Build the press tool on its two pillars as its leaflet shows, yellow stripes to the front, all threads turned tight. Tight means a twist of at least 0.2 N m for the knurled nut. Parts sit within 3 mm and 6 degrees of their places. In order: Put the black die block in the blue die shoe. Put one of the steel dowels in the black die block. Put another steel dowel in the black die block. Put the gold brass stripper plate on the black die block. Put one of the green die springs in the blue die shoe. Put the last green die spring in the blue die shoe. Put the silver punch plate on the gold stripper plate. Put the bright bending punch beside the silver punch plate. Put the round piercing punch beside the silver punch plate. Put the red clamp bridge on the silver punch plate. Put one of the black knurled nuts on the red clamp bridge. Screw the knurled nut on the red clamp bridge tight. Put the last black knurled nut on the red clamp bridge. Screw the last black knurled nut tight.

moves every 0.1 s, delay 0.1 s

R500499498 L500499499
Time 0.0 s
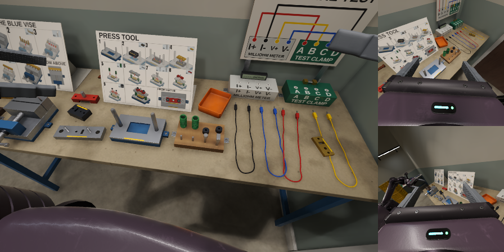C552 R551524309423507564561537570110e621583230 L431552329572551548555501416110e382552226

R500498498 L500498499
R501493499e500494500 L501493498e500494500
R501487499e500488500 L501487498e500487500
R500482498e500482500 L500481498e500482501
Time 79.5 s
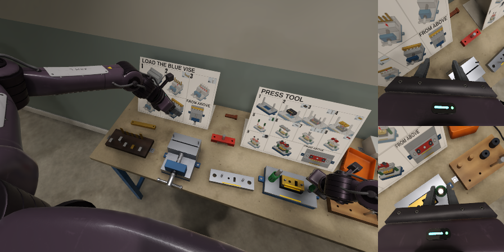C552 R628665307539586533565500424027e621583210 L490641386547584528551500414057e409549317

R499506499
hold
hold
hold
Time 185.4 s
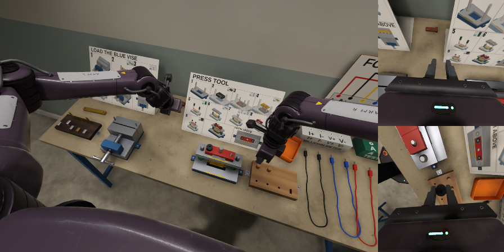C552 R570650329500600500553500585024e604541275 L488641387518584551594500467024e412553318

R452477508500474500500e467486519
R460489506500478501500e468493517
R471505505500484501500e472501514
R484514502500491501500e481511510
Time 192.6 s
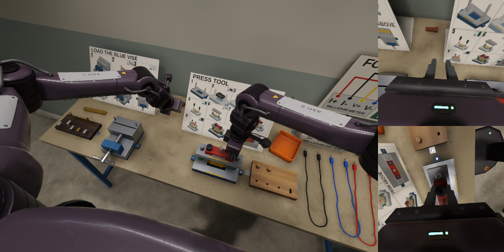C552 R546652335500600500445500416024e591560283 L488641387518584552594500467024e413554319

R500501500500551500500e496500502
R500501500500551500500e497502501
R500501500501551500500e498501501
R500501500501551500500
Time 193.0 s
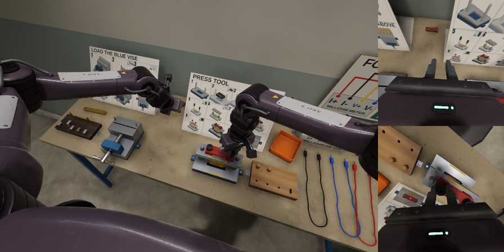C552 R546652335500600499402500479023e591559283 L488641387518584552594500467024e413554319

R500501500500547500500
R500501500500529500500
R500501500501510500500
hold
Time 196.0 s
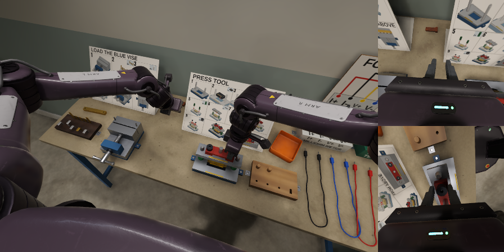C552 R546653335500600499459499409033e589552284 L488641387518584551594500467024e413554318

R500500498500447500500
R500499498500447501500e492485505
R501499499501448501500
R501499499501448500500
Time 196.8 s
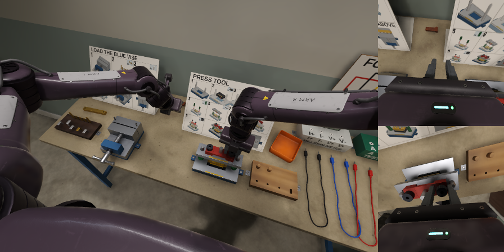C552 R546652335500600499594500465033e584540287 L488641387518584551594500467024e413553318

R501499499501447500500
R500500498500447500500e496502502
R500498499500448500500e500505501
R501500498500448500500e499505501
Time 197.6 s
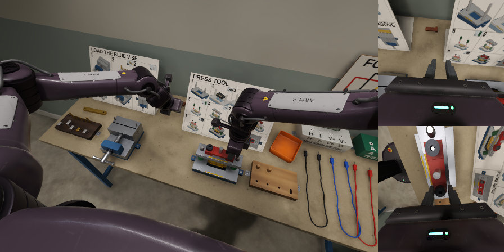C552 R546653335500600499529501596033e584539287 L488641387518584551594500467024e413553318

R501499498500448500500
R501499498500448500500
R500499498500461500500
R500499498500483500500
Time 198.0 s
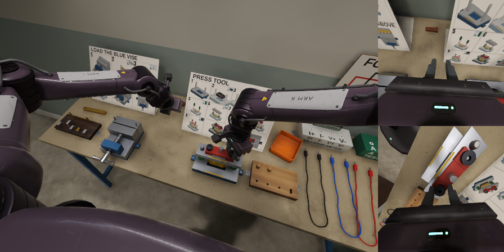C552 R545652335501600500453501588033e582536287 L488641387518584551594500467024e413553318

hold
hold
R501500499500501501467
hold
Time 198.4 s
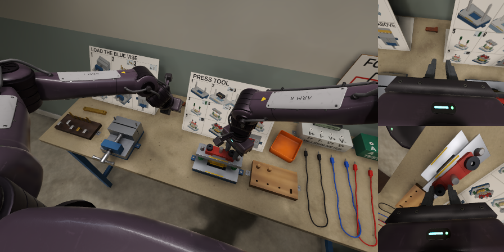C552 R546652335500600500447501585033e581535287 L488641387518584551594500467024e413553318

R501499498
hold
hold
R499499500501514500500
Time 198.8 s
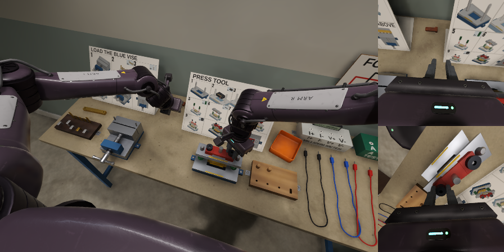C552 R546652335500600499447501585025e581535287 L488641387518584551594500467024e413553319

R499499500501535500500
R499499500500548500500
R499499500500552500500
R499499500501552500500
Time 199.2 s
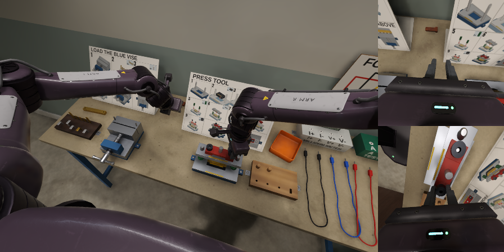C552 R546652335500600499499501600024e583539287 L488641387518584551594500467024e412553319

R499499500501552500500
R500499500501552500500
R500499500501553500500
R500499501501553500500
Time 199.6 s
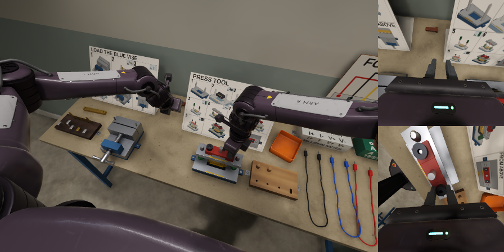C552 R546652335500600499570500571024e588546285 L488641387518584551594500467024e413553319

R500499501501552500500
R500499501501552500500
R500498500501553500500
R500498500501553500500
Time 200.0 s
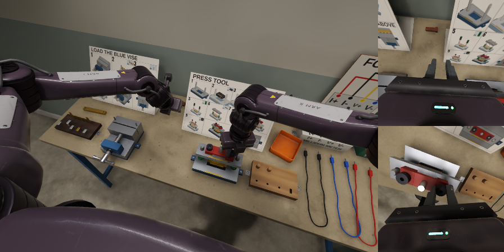C552 R546653335500600499600500499024e590553284 L488641387518584551594500467024e413553319

R500498500500552500500
R501498500500552500500e498506500
R501498500501553499500e497502501
R501498500501553499500e498500501
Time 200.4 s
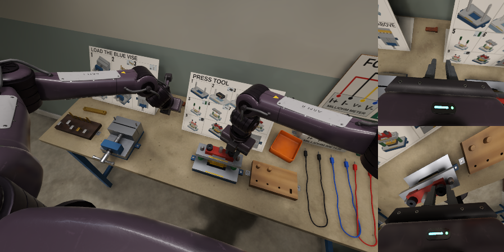C552 R546653334500600499569500428024e591558282 L488641387518584551594500467024e413553318

R501498500500552500500e498500501
R501498500500552500500e496502502
R501498500500552499500e496502501
R501498500500552499500e496498502
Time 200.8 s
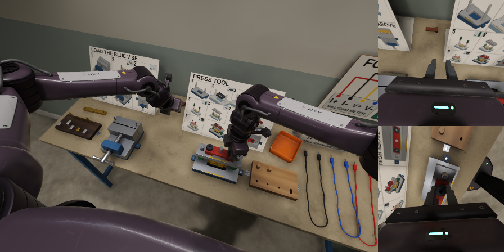C552 R546653335500600499496499400024e591559282 L488641387518584551594500467024e413554318

R501498499500553500500e498498502
R501498499500553500500e498500501
R502498499500552500500e497500502
R501498499500551500500e497498502
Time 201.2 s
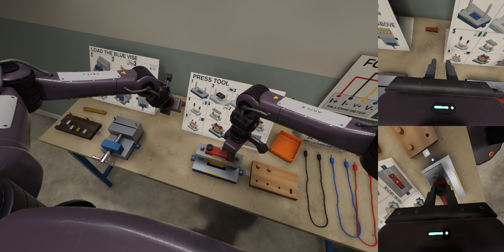C552 R546653334500600499425500434024e591559282 L488641387518584551594500467024e413554318

R501498499500551500500e498500501
R501498499500552500500e498499501
R501498499500552500500
R501498499500538500500
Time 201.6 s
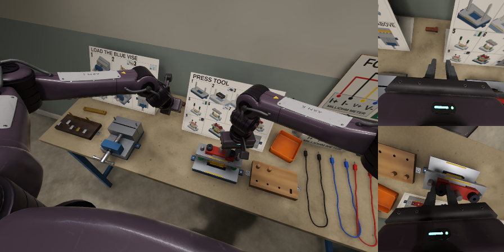C552 R546653335500600500400500507024e591558282 L488641387518584551594500467024e413553318

R501498499500516500500
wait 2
R501498499500500500510
R501498499500500500508
hold
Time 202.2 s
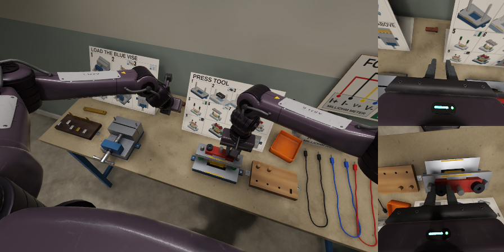C552 R546653335500600499405500531024e592561282 L488641387518584551594500467024e413553318

hold
hold
hold
R501499498500494500500
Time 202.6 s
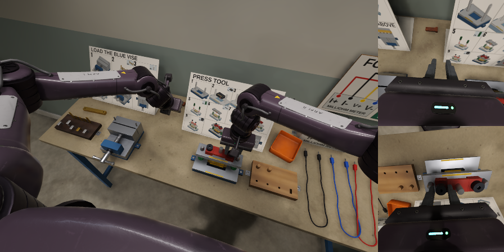C552 R546652335500600500405500531032e591560282 L488641387518584551594500467024e413553318

R501499498500475500500
R500499498500456500500e496488504
R500499498500449500500
R500499498500448500500
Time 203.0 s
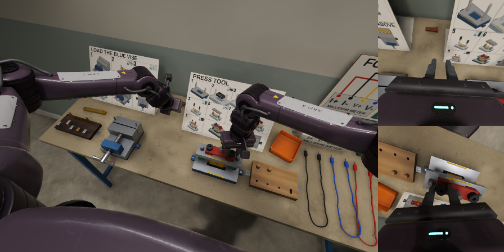C552 R546652335500600499401500485032e591557282 L488641387518584551594500467024e413553318

R501499498500447500500
R501499498500447501500e494486505
R501499498500447501500
R501499499501447500500
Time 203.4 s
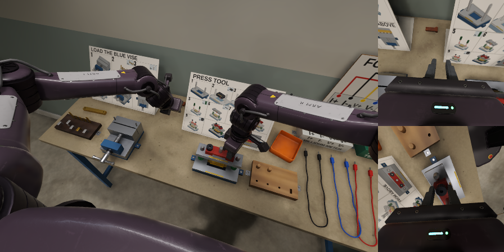C552 R546652335500600499443499418032e590552284 L488641387518584551594500467024e413553318

R500499499501448500500e491484505
R500499498500448500500
R500499498500447500500
R501499498500447501500
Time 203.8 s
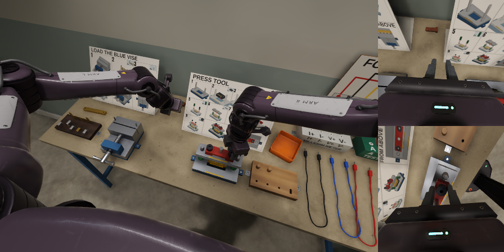C552 R546653335500600500521500402032e587545285 L488641387518584551594500467024e413553318

R501498499500447501500
R501499499500448500500e491492503
R500499498500448500500e494497502
R500499498500447500500e498501501
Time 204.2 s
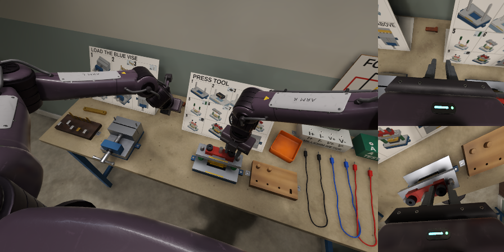C552 R546652335500600499586499448032e584539286 L488641387518584551594500467024e413553318

R501499498500447501500e498502501
R501499498500448501500e498501501
R501499499501448500500e500502500
R501500498501447500500e497503501
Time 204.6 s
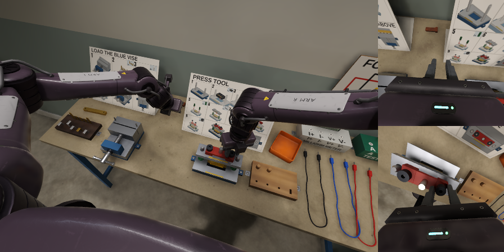C552 R546653335500600499596500527032e584539286 L488641387518584551594500467024e413553318

R501499499500447500500e498502501
R500499499500447501500e498502501
R500500498500447501500e497502501
R501499498500448500500e498502501
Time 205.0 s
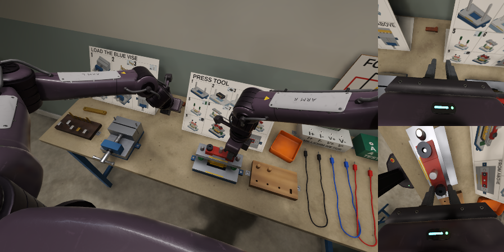C552 R546652335500600500546500589032e584539286 L488641387518584551594500467024e413553318

R501499498500448500500e498501501
R501499499500447500500
R500499499500447500500
R500498499500453500500
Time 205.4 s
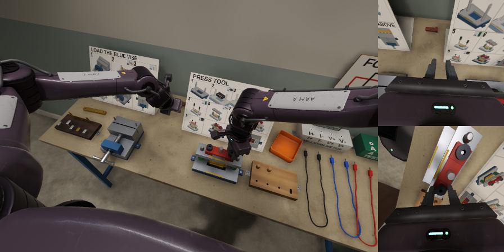C552 R546652335500600499467501594032e583537287 L488641387518584551594500467024e413553318

R500499498500472500500
R501499498
R501499498500499501500
hold
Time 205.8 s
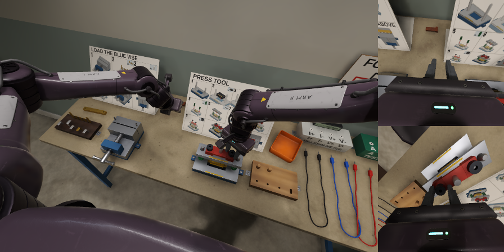C552 R546652335500600500437501577032e580533287 L488641387518584551594500467024e413553318

hold
R501499498500501500467
hold
hold
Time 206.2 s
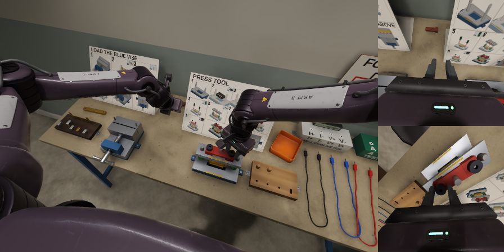C552 R546652335500600499437500578032e580533287 L488641387518584551594500467024e413553318

hold
hold
hold
R500499499500505500500
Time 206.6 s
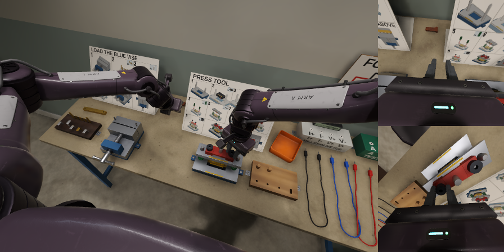C552 R546652335500600499437500578025e580533287 L488641387518584551594500467024e413553318

R500500499500525500500
R500500499500544500500
R500500499500552500500
R500500499500554499500
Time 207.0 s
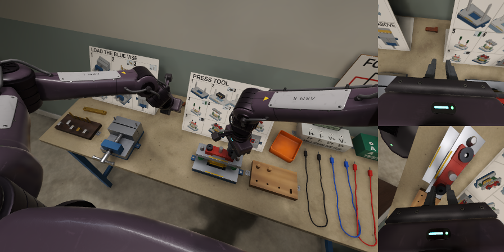C552 R546652335500600499478501598025e583537287 L488641387518584551594500467024e413553318

R500500499500553499500
R500500499500553500500
R500500500501554500500
R500500500501554500500
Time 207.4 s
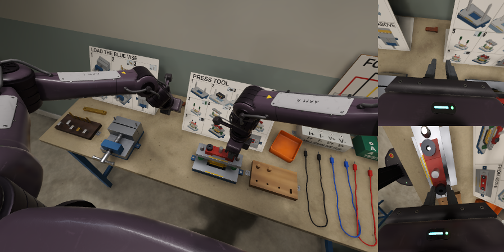C552 R546652335500600499557501582025e587544286 L488641387518584551594500467024e413553318

R500500500500553500500
R500500500500553500500
R500500500501554500500
R501500500501554500500
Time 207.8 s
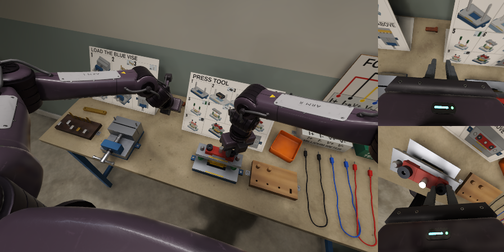C552 R546652335500600499599500514025e590551284 L488641387518584551594500467024e413553319

R501500500501553499500
R501500500500553499500e498511499
R501500500500554500500
R501500500500554500500e498505500
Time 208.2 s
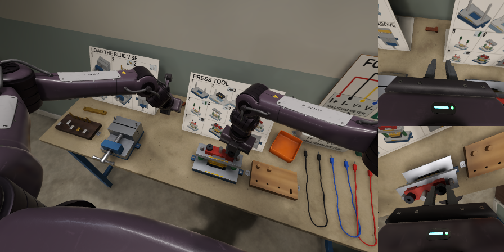C552 R546652335500600499578500438025e591557283 L488641387518584551594500467024e413553319

R501500500500554499500e497499501
R501501500500554499500e497499501
R501501500500553499500e496503501
R501501499500553499500e497501501
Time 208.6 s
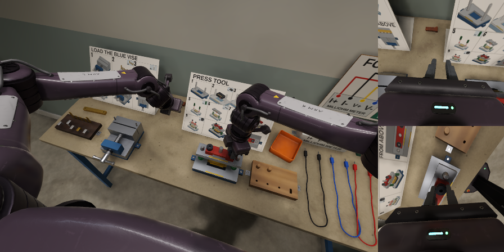C552 R546652335500600499507500400025e591558283 L488641387518584551594500467024e413554319

R501501499500554500500e497499502
R501501499500554500500
R501501499500553500500e497503501
R501501499500553500500e497499502
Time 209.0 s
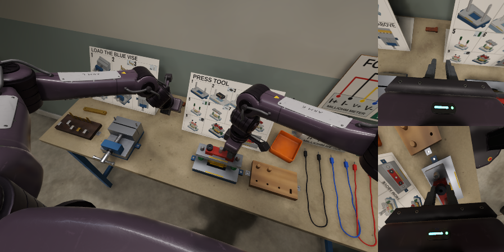C552 R546652335500600500431500427025e592559282 L488641387518584551594500467024e413554319

R501501499500554500500e496499503
R501501499500554500500
R501501499500553500500e497510500
R501501499500548500500
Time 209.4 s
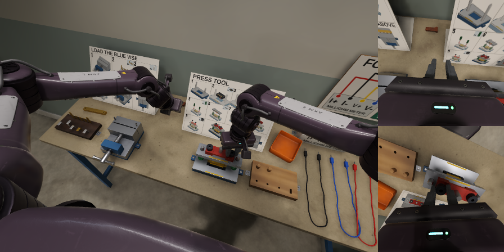C552 R546652335500600500400500501025e592560282 L488641387518584551594500467024e413554319

R501501499500529500500
hold
hold
R501499499
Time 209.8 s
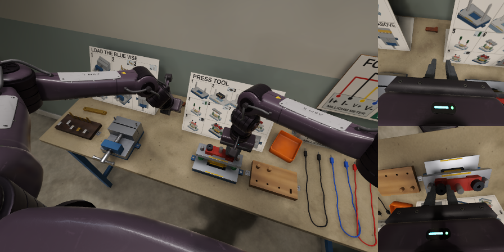C552 R546652335500600500407500536025e592562281 L488641387518584551594500467024e413554319

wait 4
R501499498
hold
hold
hold
R501499498500500500510
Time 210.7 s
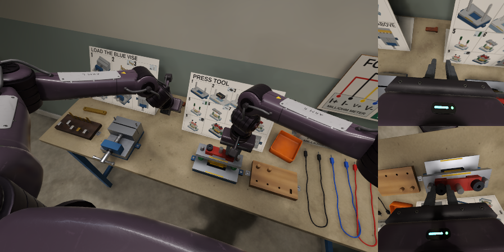C552 R546652334500600500406500535025e592562281 L488641387518584551594500467024e413553318

R501499498500500500508
hold
hold
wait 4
R500500499500493500500
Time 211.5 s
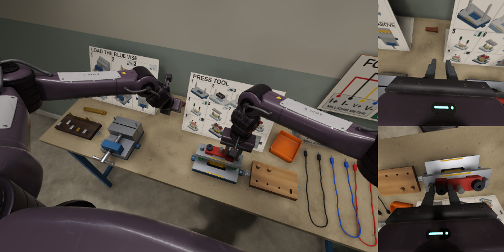C552 R546652334500600500406500535033e592562281 L488641387518584551594500467024e413553318

R499501499500473500500e494488506
R499501499500455500500
R500499499500448500500e494483506
R501499498500447500500
